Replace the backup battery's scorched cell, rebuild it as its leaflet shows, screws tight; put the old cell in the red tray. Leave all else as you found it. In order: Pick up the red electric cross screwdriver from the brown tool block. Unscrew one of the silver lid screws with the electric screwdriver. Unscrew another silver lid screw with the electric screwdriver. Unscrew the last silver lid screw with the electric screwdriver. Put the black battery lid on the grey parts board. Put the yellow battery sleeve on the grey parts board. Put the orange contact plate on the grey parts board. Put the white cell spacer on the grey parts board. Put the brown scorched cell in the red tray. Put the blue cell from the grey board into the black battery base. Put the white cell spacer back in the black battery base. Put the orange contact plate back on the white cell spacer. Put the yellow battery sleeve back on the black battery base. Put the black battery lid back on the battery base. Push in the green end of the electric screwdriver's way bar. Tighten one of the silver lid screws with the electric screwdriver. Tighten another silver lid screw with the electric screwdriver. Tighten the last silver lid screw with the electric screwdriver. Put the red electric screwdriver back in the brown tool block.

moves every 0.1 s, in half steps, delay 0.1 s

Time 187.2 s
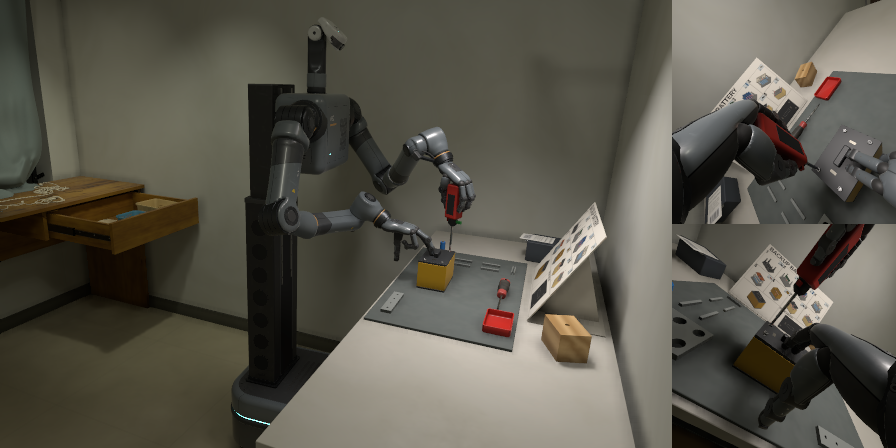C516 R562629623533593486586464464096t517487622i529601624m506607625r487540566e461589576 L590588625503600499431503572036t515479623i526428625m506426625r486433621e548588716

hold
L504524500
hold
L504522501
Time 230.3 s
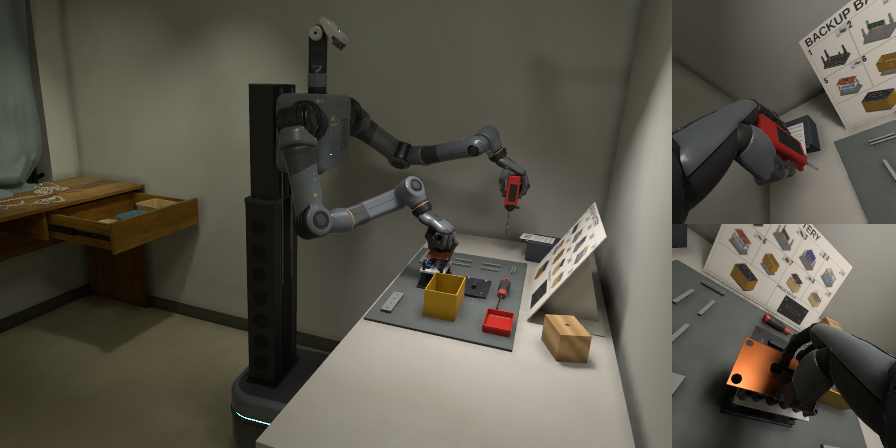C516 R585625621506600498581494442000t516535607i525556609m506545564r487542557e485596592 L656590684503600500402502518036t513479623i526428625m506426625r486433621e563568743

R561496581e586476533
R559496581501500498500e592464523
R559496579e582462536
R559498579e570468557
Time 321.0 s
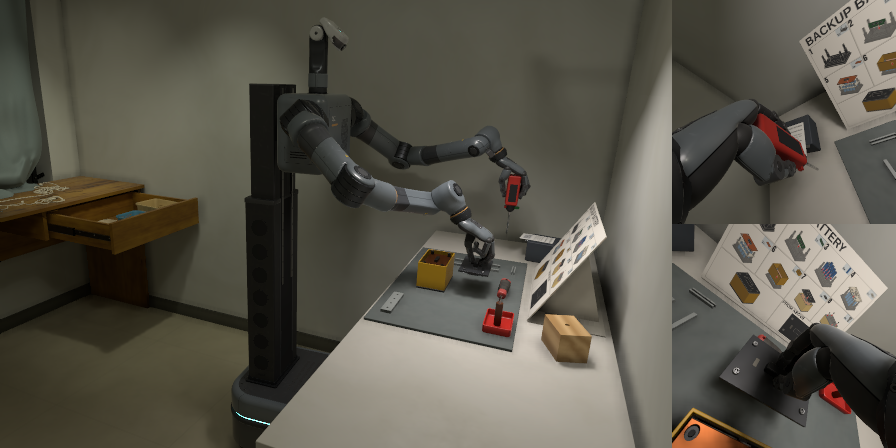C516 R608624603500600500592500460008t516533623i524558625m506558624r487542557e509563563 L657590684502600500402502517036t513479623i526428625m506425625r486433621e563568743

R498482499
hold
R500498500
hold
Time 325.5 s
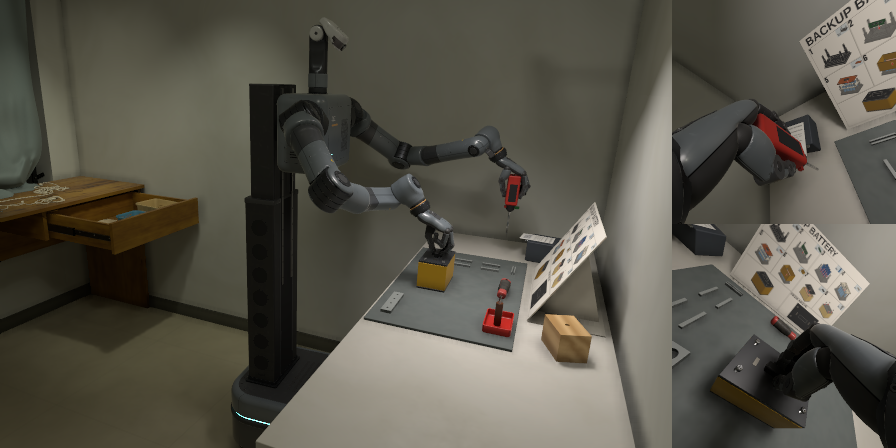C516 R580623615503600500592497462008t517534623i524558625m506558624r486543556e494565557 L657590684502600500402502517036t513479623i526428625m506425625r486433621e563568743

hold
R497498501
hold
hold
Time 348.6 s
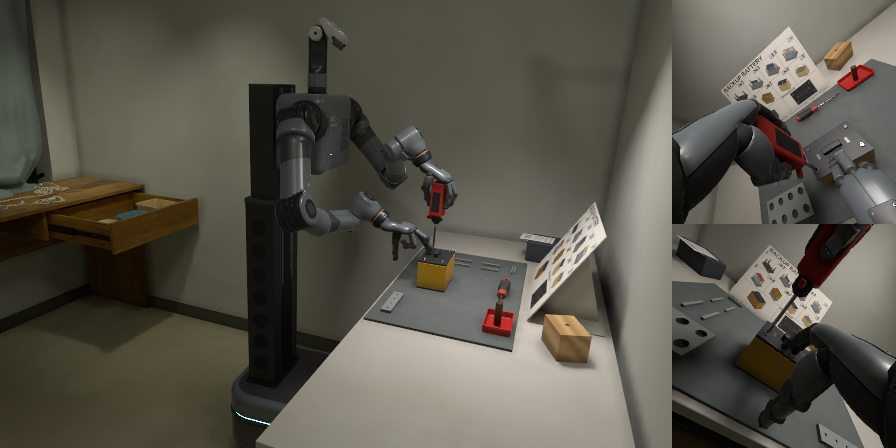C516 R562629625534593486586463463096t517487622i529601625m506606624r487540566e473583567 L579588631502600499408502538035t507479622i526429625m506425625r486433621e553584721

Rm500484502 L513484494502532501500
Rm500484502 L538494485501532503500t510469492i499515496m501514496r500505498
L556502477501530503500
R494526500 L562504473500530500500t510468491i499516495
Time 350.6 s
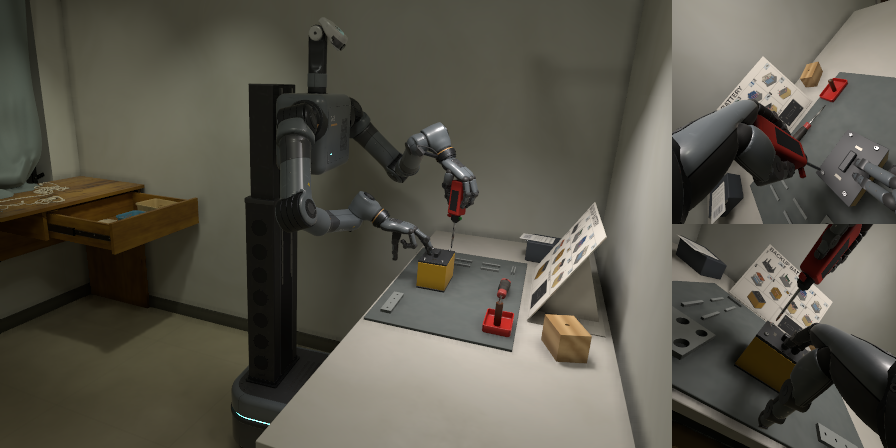C516 R561629625533593486586464463096t517487622i529601625m506606625r487540566e473583567 L592585625502600499428502569036t511479623i526429625m506426625r486434621e560577723

Rm500488502
hold
hold
hold
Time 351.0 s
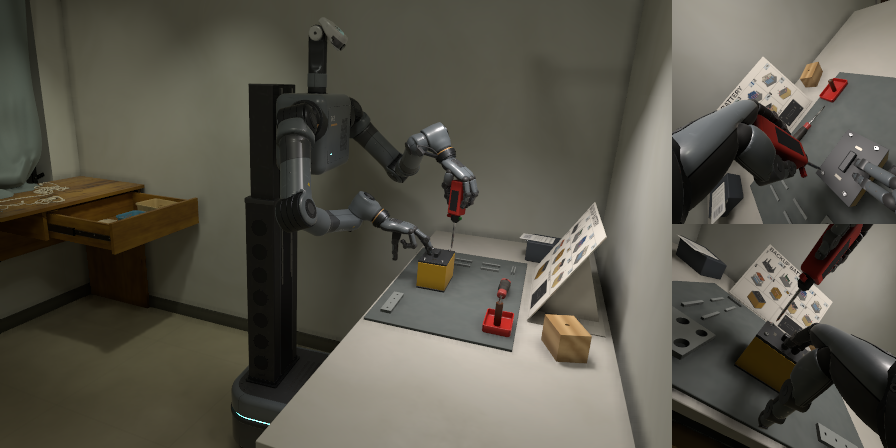C516 R561629625533593486586464463096t517487622i529601625m506606625r487540566e473583567 L592585625502600499428502569036t513480623i526428625m506426625r486435620e560577723

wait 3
Rm500488501 L502500501
Rm500489501 L499502504
L497504507
L497508507e499500513
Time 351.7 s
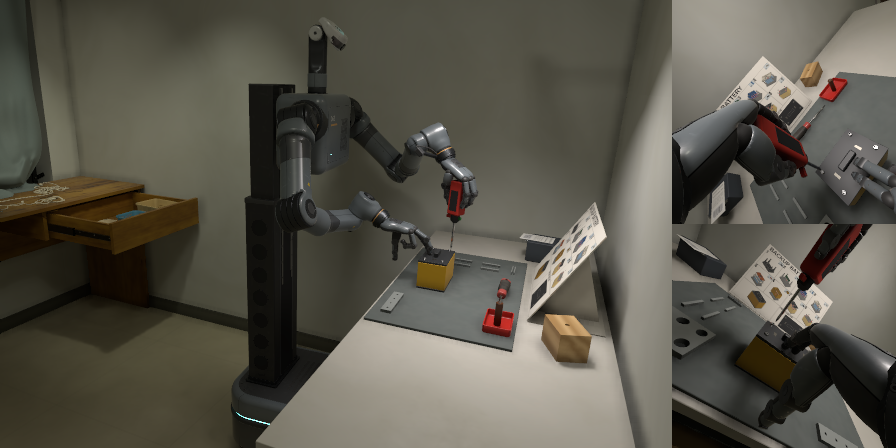C516 R561629625533593486586464463096t517487622i529601625m506607624r487540566e473583567 L592585625502600499428502569036t513480623i526428625m506426625r486436620e559578723

Rm500489502 L501510503
L502510501
L503510499
L503500499
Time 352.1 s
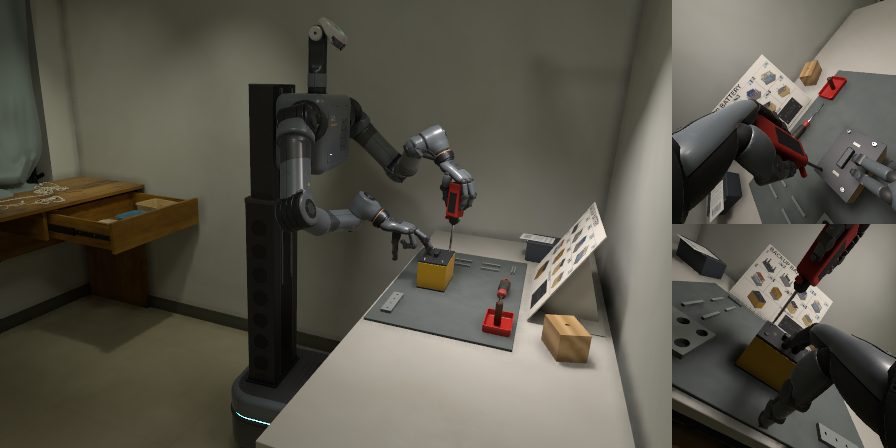C516 R561629625533593486586464463096t517487622i529602625m506607624r487540566e473583567 L592587626502600498428502569036t513480623i526428625m506426625r486436620e559578725

hold
L503500499t506467489m500513495r499500501
hold
Lr499499501
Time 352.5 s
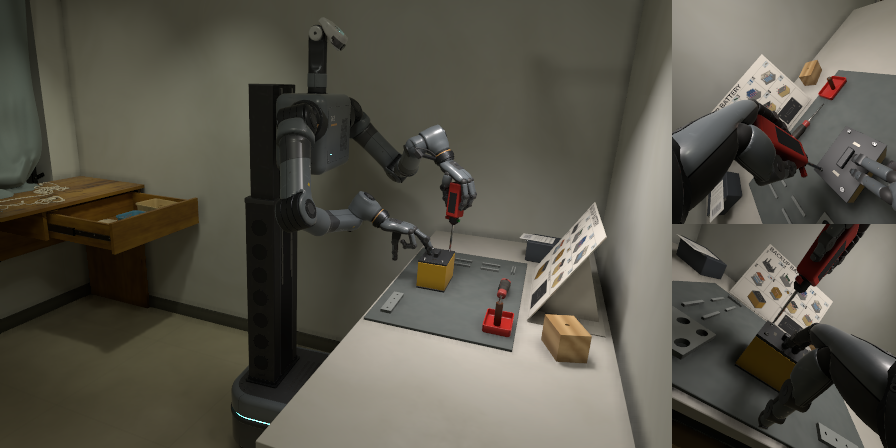C516 R561629625533593486586464463096t517487622i529602625m506607624r487540566e473583567 L592587626502600499428502569036t513480623i526428625m506426625r486435621e559578725

Lr499497501
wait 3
Rm500488503 L503504499t506467490r499500500
L503516499
L502524501
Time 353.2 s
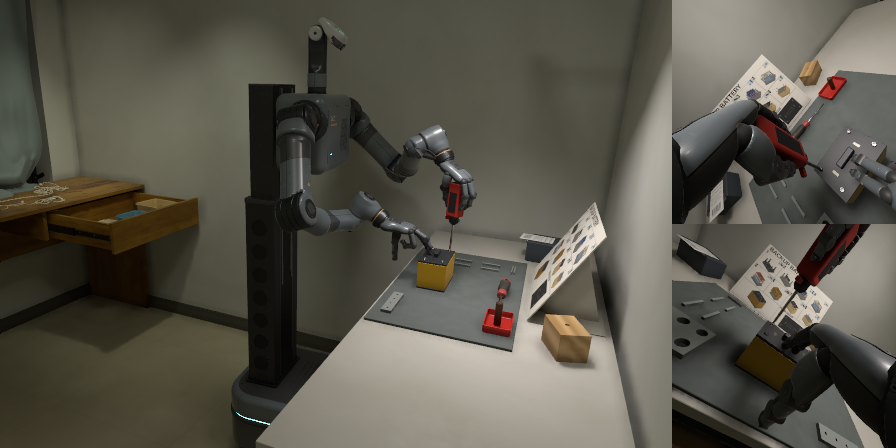C516 R561629625533593486586464463096t517487622i529602625m506607624r487540566e473583567 L592587626502600498428502569036t512479623i526428625m506426625r486433621e559578725

R496526499 L502526501
hold
R497528497 Lt508467490m500512497r500502499
hold
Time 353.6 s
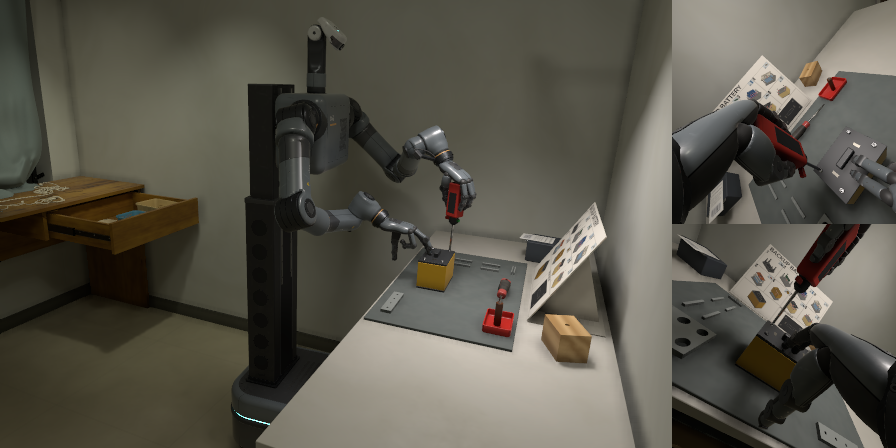C516 R561629625533593486586464463096t517487622i529602625m506608625r487540566e473583567 L591587626503600498428503569036t512479623i526428625m506426625r486434621e559578725

hold
hold
Lr500503499
Rm500487501
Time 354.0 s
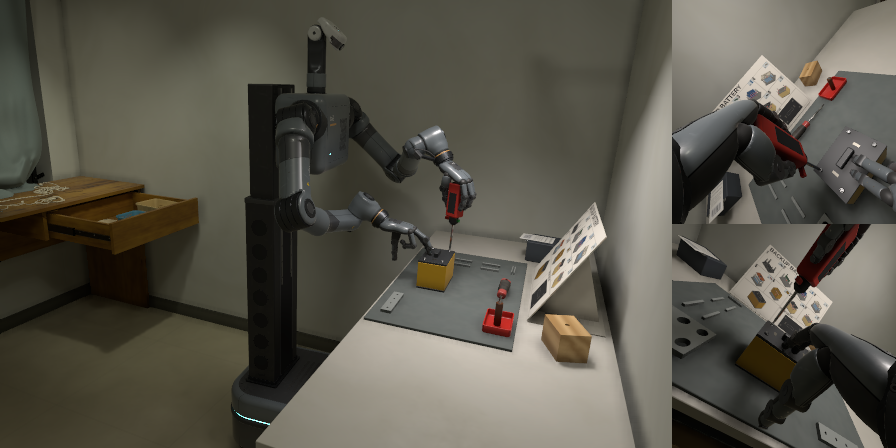C516 R561629625534593486586464463096t517487622i529602625m506608625r487540566e473583567 L591588626503600498428503569036t512479623i526428625m506426625r486434621e559578725

hold
hold
hold
Rm500487502
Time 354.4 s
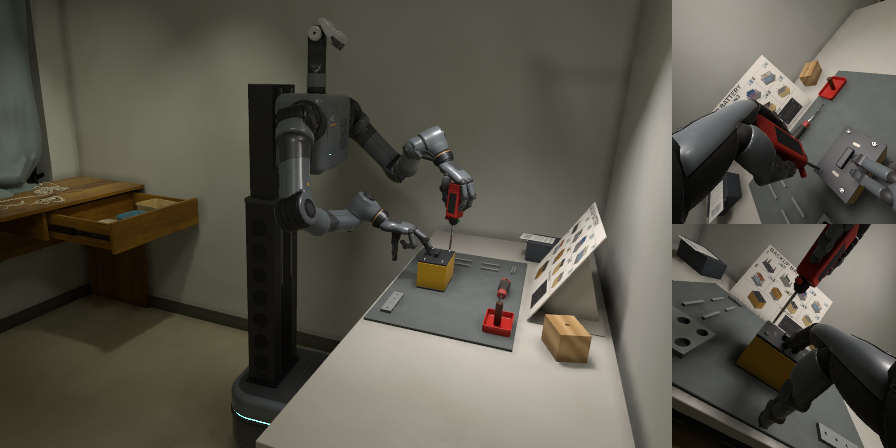C516 R561629625534593486586464463096t517487622i529602625m506608624r487540566e473583567 L591588626502600498428503569036t513479623i526428625m506426625r486435620e559578725

Lm500512496r500501500
hold
hold
hold
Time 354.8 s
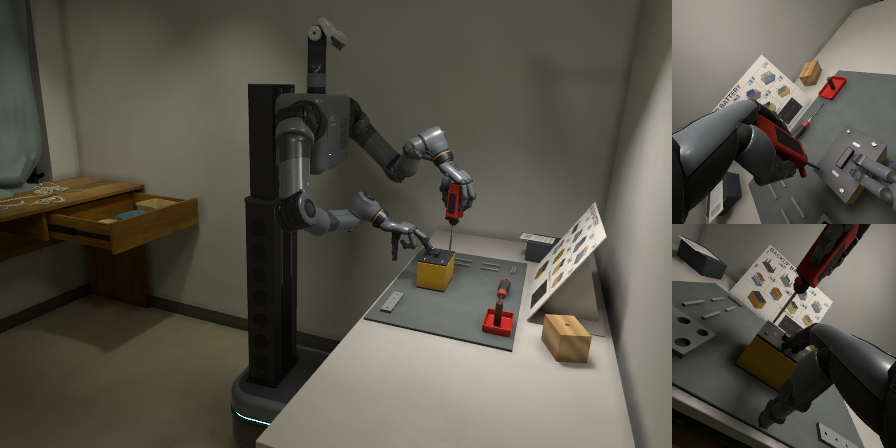C516 R561629625533593486586464463096t517487622i529602625m506607624r487540566e472583567 L591588626502600498428503569036t513479623i526428625m506426625r486435621e559578725

L504522500
hold
Rm500486502
hold
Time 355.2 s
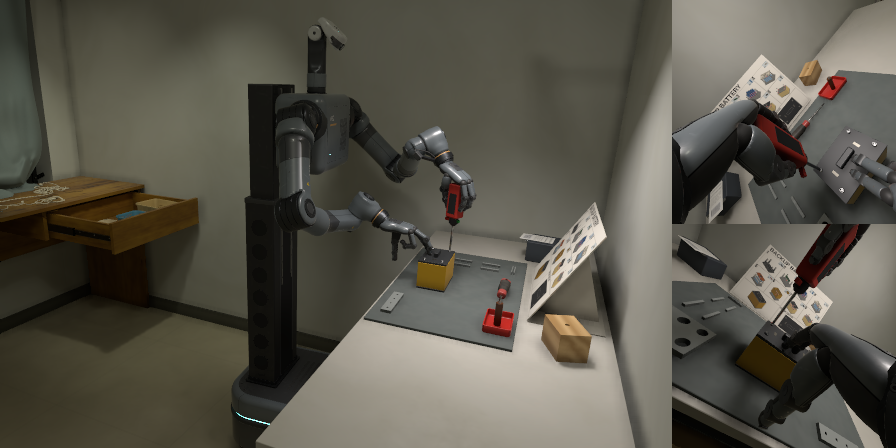C516 R561629625533593486586464463096t517487622i529602625m506607624r487540566e472583567 L591588626502600498428503569036t513479623i526428625m506426625r486435621e559578725

hold
hold
hold
hold
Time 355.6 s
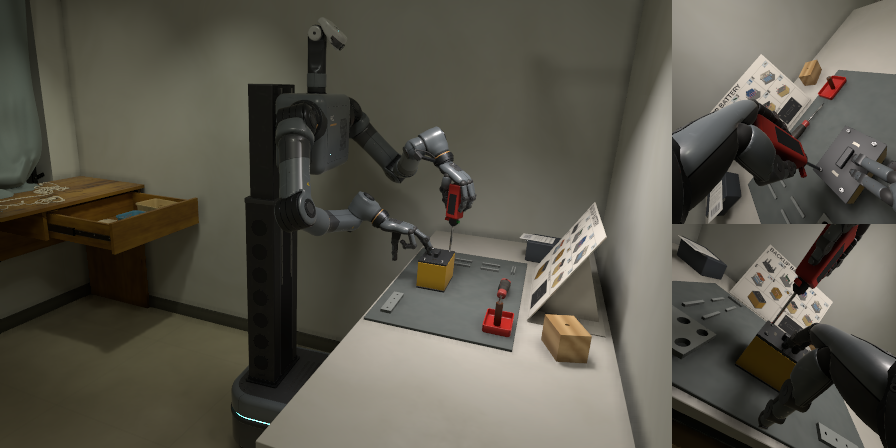C516 R561629625533593486586464463096t517487622i529602625m506607624r487540566e472583567 L591588626502600498428503569036t513479623i526428625m506426625r486435621e559578725

L504520501t506467490r500499500
L504522501
Lt499466489i498521494m500509497r500497501
Lt495466489m500506498r500501500
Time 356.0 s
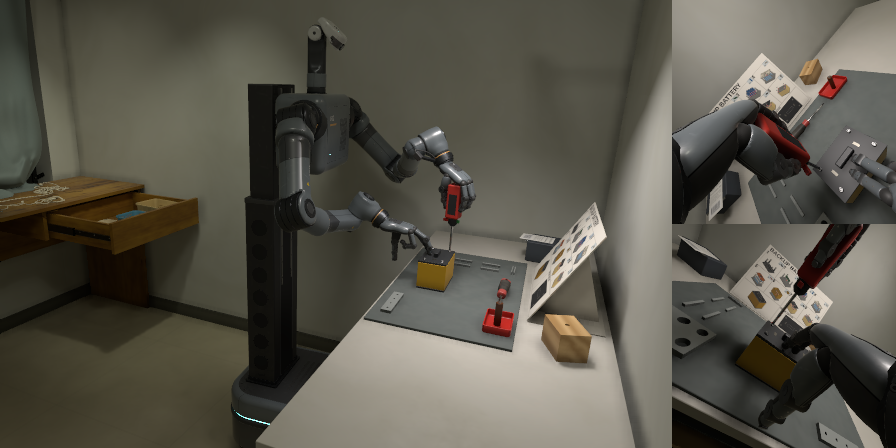C516 R561629625533593486586464463096t517487622i529602625m506607624r487540566e472583567 L591588626502600498427503568036t522481623i526427625m506430624r486435620e559578725

Lt493466489r500503499
Lr500502499
Lt492466488r500499500
hold
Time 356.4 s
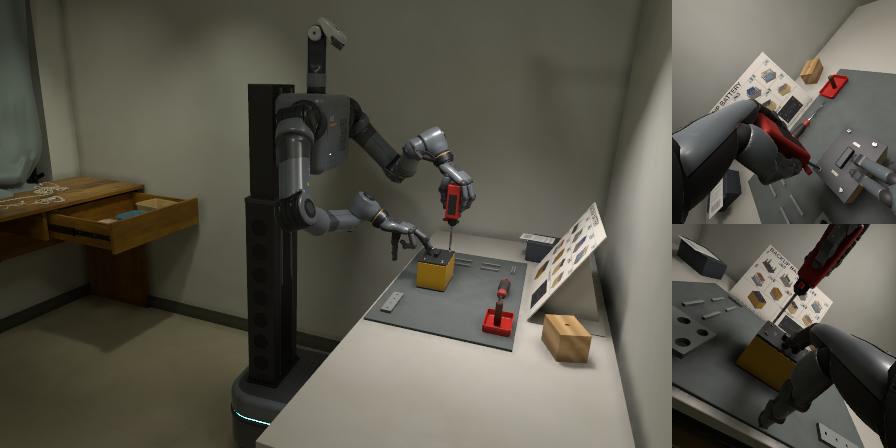C516 R561629625533593486586464463096t517487622i529602625m506607624r487540566e472583567 L591588626502600499426502567036t521481623i526427625m506430624r486437620e559579725

Rm500485503 Lt491466488i499521494r500500501
L504520500500502500500
L504518501500488500500
L506516502500476500500t491466489r500498500
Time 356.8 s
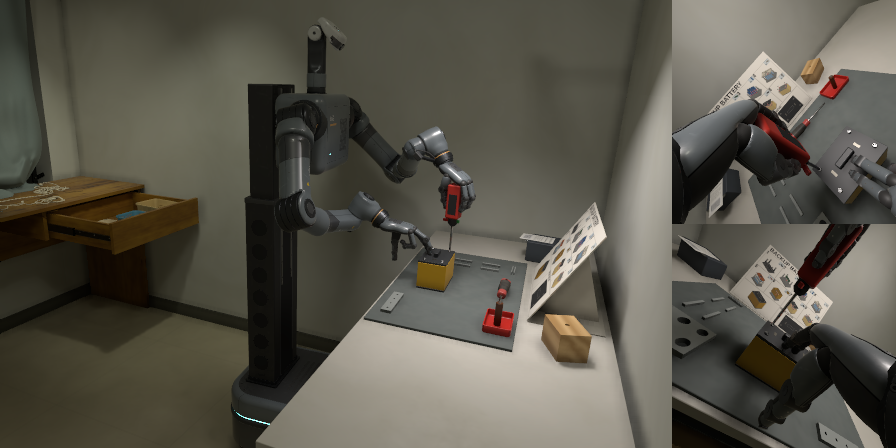C516 R561629625534593486586464463096t517487622i529602625m506607625r487540566e472583567 L591589626502600498425502566036t519481623i526427625m506429624r486436621e558579725

L506516502501470498500
L506512502503468499500
L505504504502474501500t497468490i499519495m501510498r501506498
Rm500485502 L505496504502484501500
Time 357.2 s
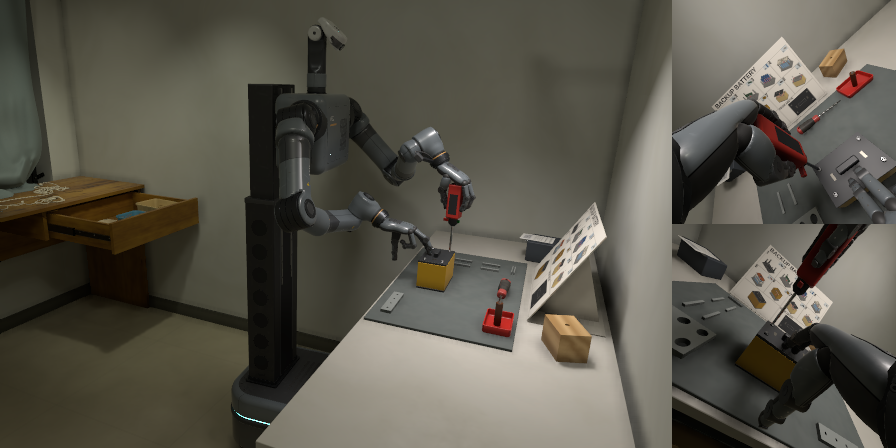C516 R561629625534593486586464464096t517487622i529602625m506607625r487540566e472583567 L591589626502600499411503546036t511479622i526428624m506426625r486432621e557581720

L504488501t502469491m501512497r501507498
Rm500486502 L502480501501504498500
R494528498 L503474499501518498500
Rm500487502 L499470491500530500500t511468490m500513496r500503499
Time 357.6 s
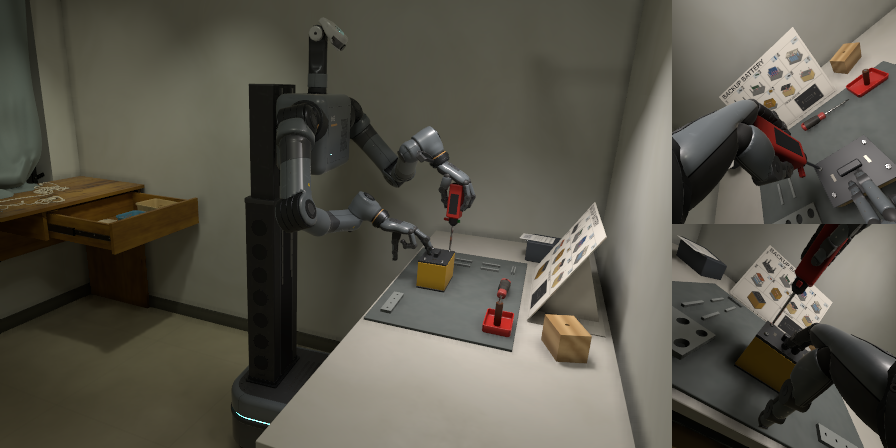C516 R561629625534593486586463463096t517487622i529601625m506606625r487540566e472583567 L591588627502600499408502540036t509479622i526428624m506425625r486434621e557581718

R494526498 L487470461501530498500r500501500
Rm500488502 L474476430501524496500
R494526500 L466500416503518497500
Rm500488502 L468502412501518496500e508480441
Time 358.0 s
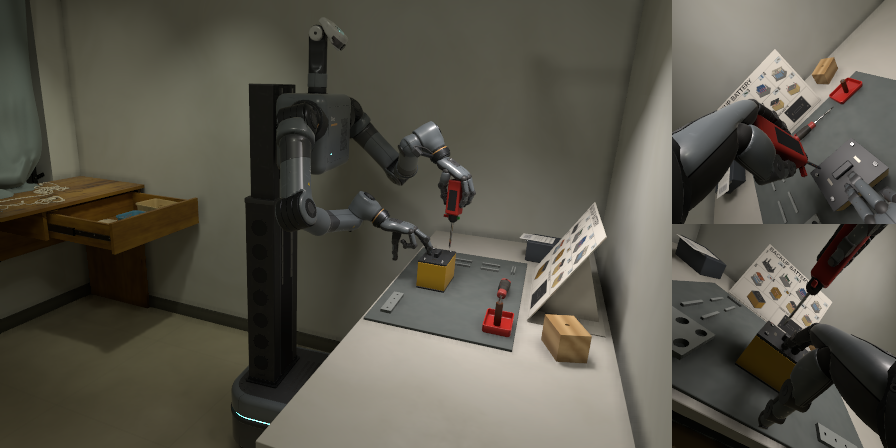C516 R561629625533593486586464463096t517487622i529601625m506606625r487540566e472583567 L588584619503600500418503557036t513479623i526428625m506426625r486435621e559578714

L468502417501518496500t506467489r500499500e512472442
L473502427501514498500e520462454
L484502457500508500500e518470475
Rm500489502 L497500486r500501499
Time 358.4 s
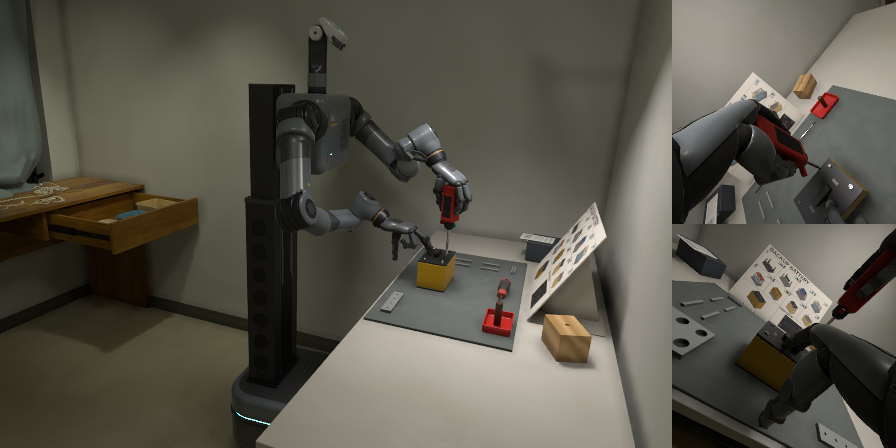C516 R561629625533593486586464463096t517487622i529601625m506606625r487540566e473583567 L581585601506600501426504567036t513479623i526428625m506426625r486434621e562572701

hold
hold
L503500499t505468489r500503499
hold
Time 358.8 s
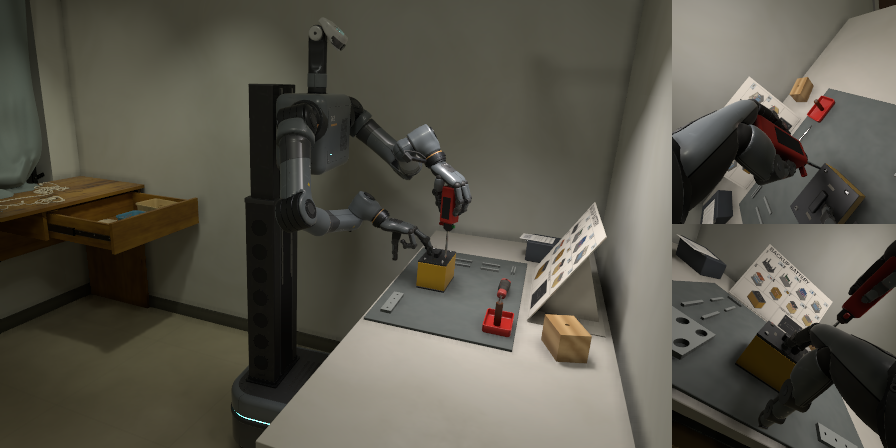C516 R561629625533593486586464463096t517487622i529601625m506606625r487540566e473583567 L580585599506600501426504568036t513479623i526428625m506426625r486435620e563570701

hold
hold
Rm500490502
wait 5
Rm500490502
L500500500
L496502500
L491504501
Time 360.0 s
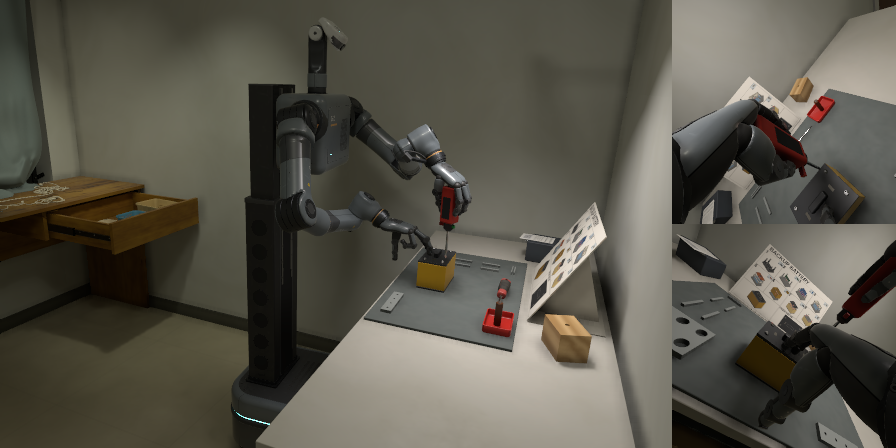C516 R561629625533593486586464463096t517487622i529601625m506607625r487540566e473583567 L580585599506600500426504567036t512479623i526428625m506426625r486435620e563570701

Rm500491501 L491506501
L496508500
L500510500
Rm500491502 L503510499
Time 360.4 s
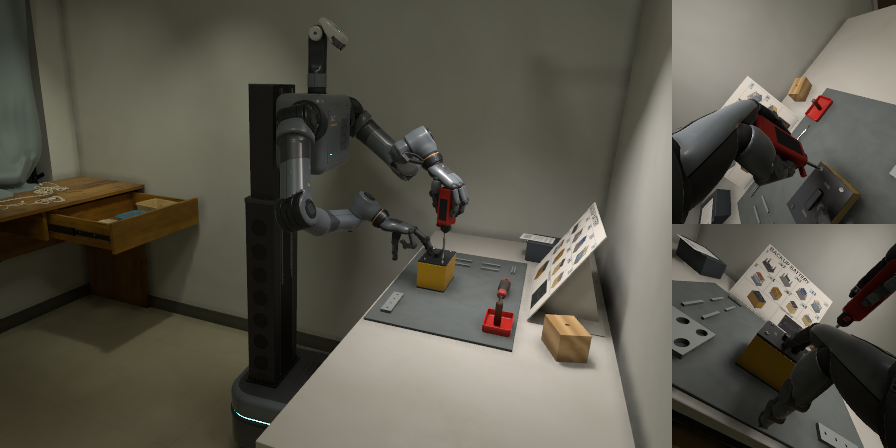C516 R561629625533593486586464463096t517487622i529602625m506607624r487540566e472583567 L578586599506600500426504567036t512479623i526428625m506426625r486435620e562571701

L503510499
L503512499
R496526499 L502498501
R496526499
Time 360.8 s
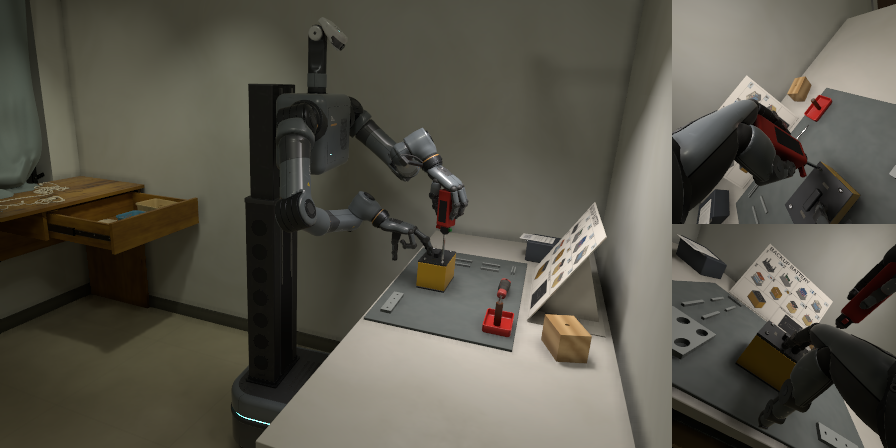C516 R561629625533593486586464463096t517487622i529602625m506607624r487540566e472583567 L578587599506600500426504568036t512479623i526428625m506426625r486435620e562572701

hold
hold
L503500499
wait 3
L503502499
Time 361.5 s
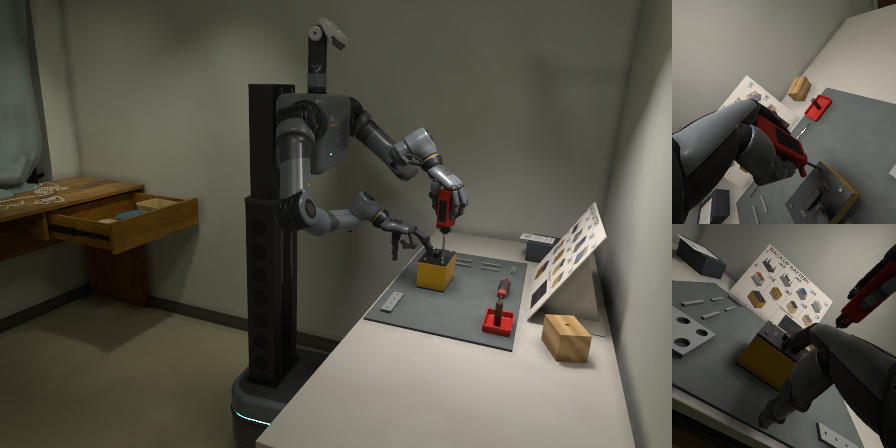C516 R561629625533593486586464463096t517487622i529602625m506607624r487540566e472583567 L578587599506600500426504567036t512479623i526428625m506426625r486435620e562572701

L503512499
Rm500490503 L503522499t505468490r500502500
L504524501
hold
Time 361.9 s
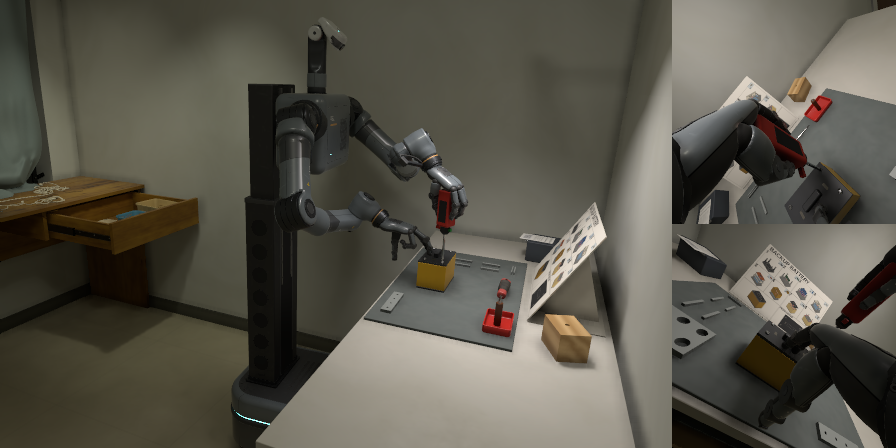C516 R561629625533593486586464463096t517487622i529602624m506608625r487540566e472583567 L578588599506600499426505568036t511479622i526428624m506426625r486435620e562572701

L506524502504500501500r500501500
R497528497m500489502
hold
R497528497504498512500 L506520500
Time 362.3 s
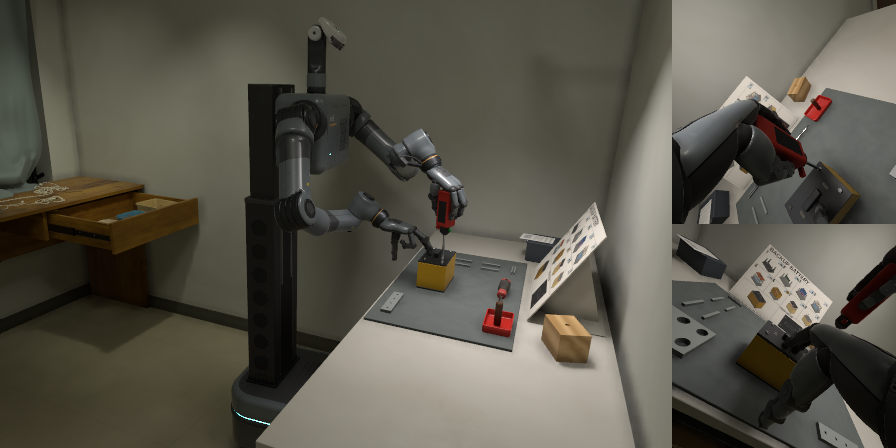C516 R561629625533593486586464463096t517487622i529602624m506608625r487540566e472583567 L578588599507600500427505568036t511479622i526428624m506426625r486435621e562572701

hold
hold
Rm500488501
hold
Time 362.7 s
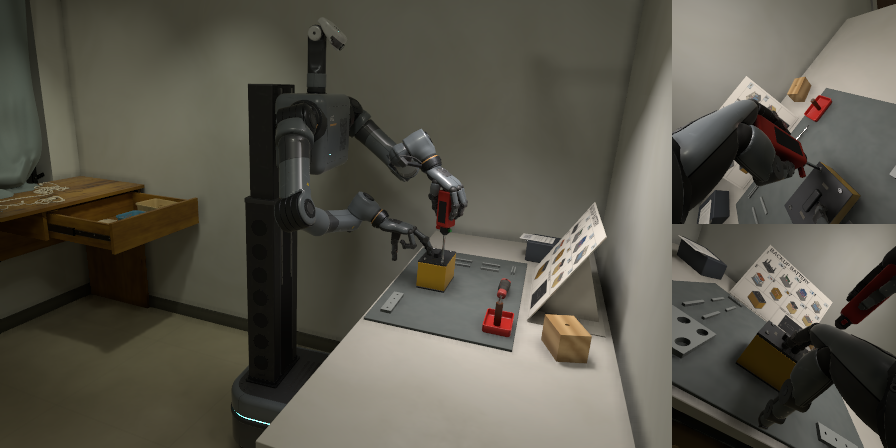C516 R561629625534593486586464464096t517487622i529602624m506608625r487540566e472583567 L578588599507600500427505568036t511479622i526428624m506426625r486435621e562572701

Rm500488502 L506520502
L506522502
hold
hold
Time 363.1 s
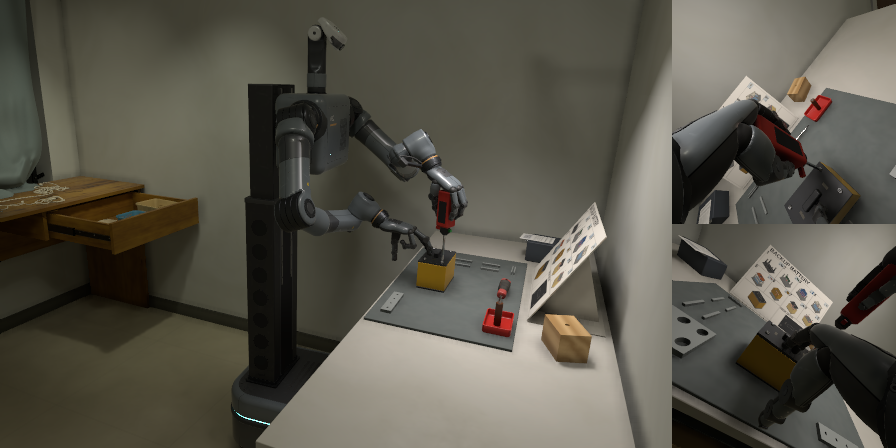C516 R561629625534593486586464464096t517487622i529602624m506608624r487540566e472583567 L578588599507600500427505568036t511479622i526428624m506426625r486435621e561572701

L506522502
hold
Rm500487502 L506522500
L506524500
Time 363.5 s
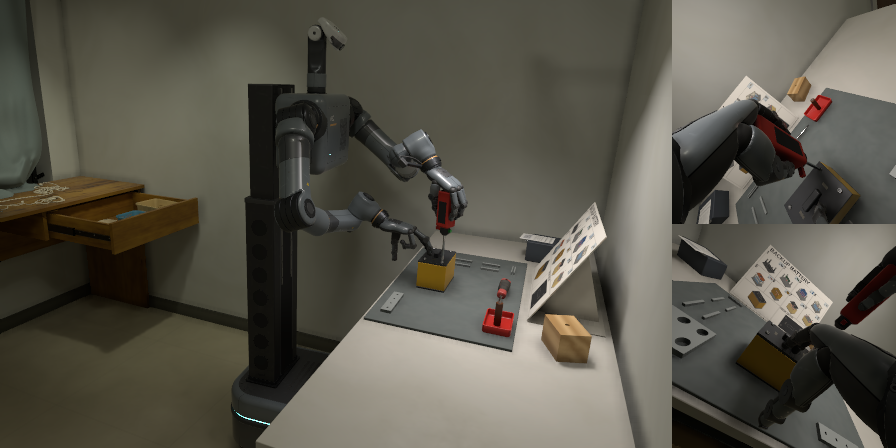C516 R561629625534593486586464464096t517487622i529602624m506608624r487540566e472583567 L578588599507600500427505568036t511479622i526428624m506426625r486435621e561572701

hold
hold
L506522502
hold
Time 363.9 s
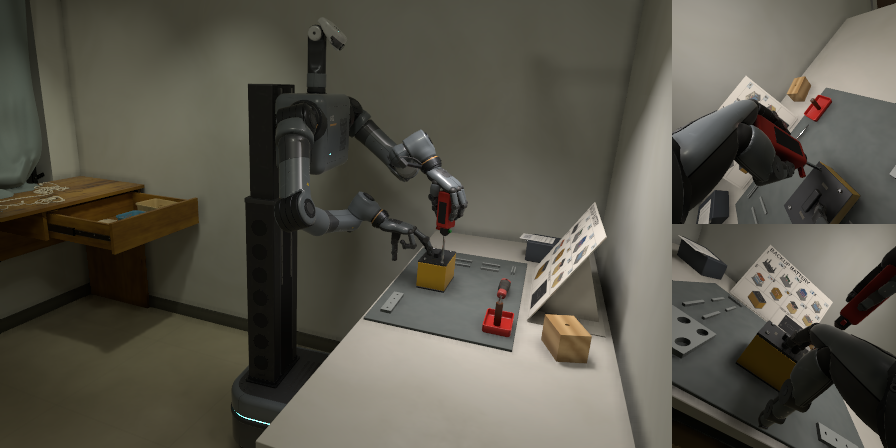C516 R561629625534593486586464464096t517487622i529602624m506608624r487540566e472583567 L578588599507600500427505568036t511479622i526428624m506426625r486435621e561572701

hold
hold
L506522502
Rm500486502 Li498520495m500511497r500497501
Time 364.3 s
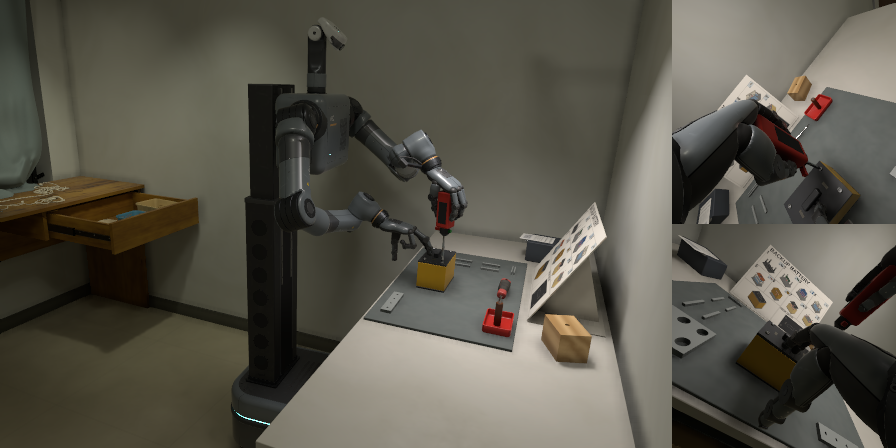C516 R561629625534593486586464464096t517487622i529602624m506608624r487540566e472583567 L578589599506600500426505567036t515480623i526427625m506427625r486437620e561573701

Li498521494r500493502
hold
Lt499467489r500495501
Lt498467489i499520494m500509497r500503499
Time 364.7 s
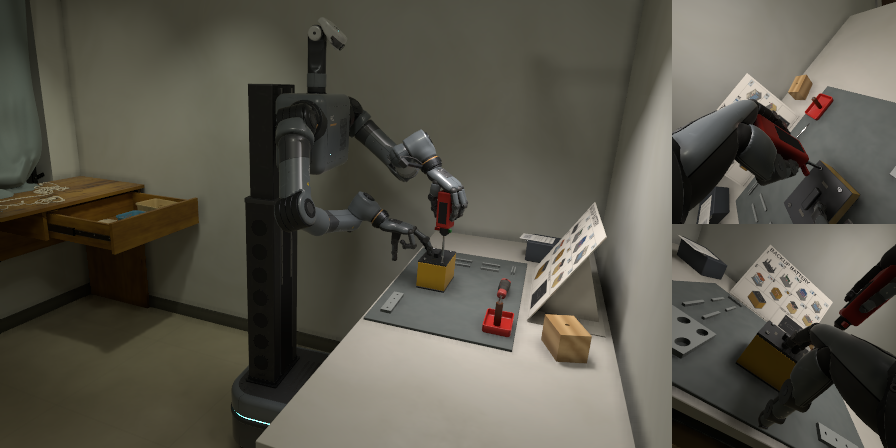C516 R561629625534593486586464464096t517487622i529602624m506608624r487540566e472583567 L578589599506600500425504566036t516480623i526427625m506428624r486432622e561573701

hold
hold
L503520497502488501500e499500497
L505518498502472501500e509484488
L505516498502466501500t499467490r500502499e518470486
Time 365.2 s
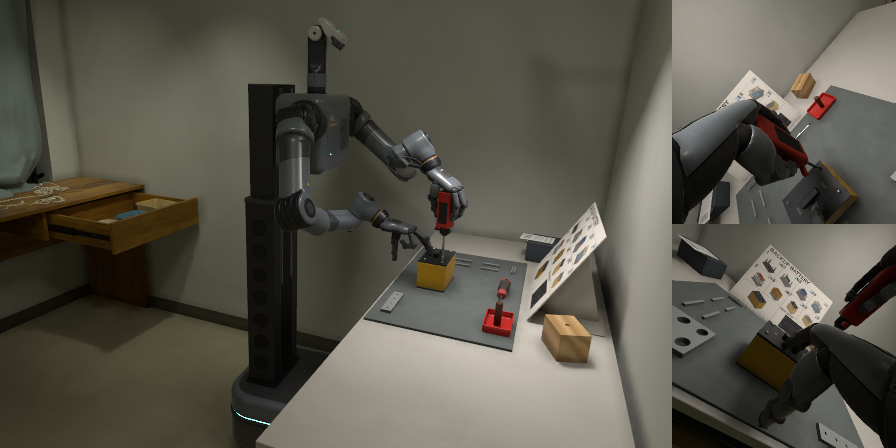C516 R561629625534593486586464464096t517487622i529602624m506608624r487540566e472583567 L578589599506600500420504560036t513479623i526428624m506427624r486434621e561572700

L504514500502468501500e521466485
Rm500485503 L506506500502480501500i499519495m500513497r500503499e519470490
R496528499 L506496502t506469491r500505499
L506490502e509484499
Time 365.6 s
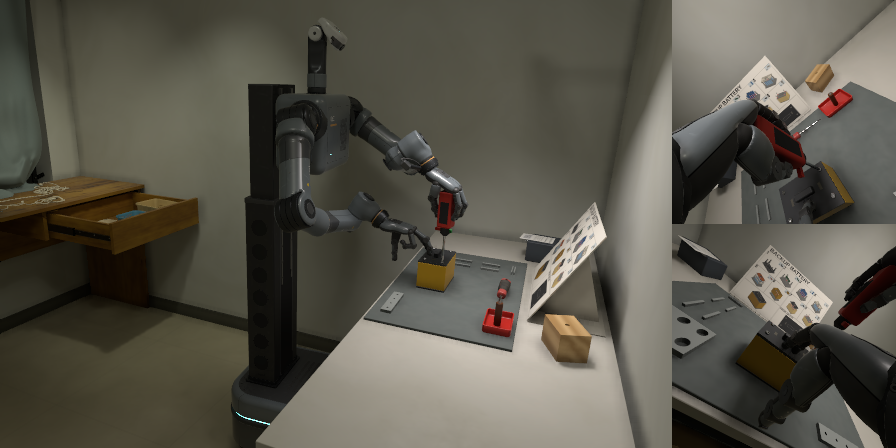C516 R561629625534593486586464464096t517487622i529602625m506607624r487540566e472583567 L578589599506600501410504544035t508478622i526429624m506425625r486433621e565566697

L504482500502502501500
R496528499 L503478499502516501500t507468490r500503499
L497482501502530501500
Rm500486502 L483490511502530501500
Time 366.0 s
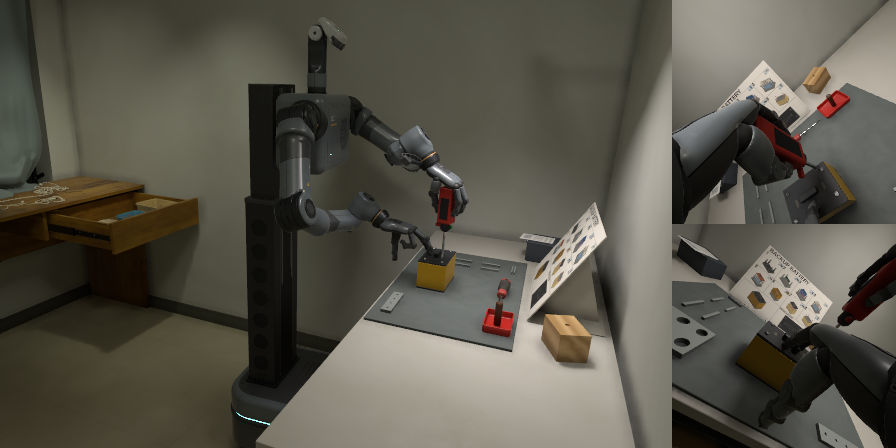C516 R561629625534593486586463464096t517487622i529601625m506607625r487540566e472583567 L578585599506600502414504551035t508479622i526429624m506425625r486434621e567563698

L463498518502526501500
Rm500487502 L455502523500526500500t508468490
L455502521500524500500
L473502513501514503500
